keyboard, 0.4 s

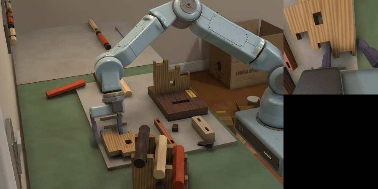R -99 711 1184, 12 90 -42, -96 -1 -29, 65. Camera 751, -2 45 89, 100 4 0

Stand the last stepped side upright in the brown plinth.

> f8 s4 x39
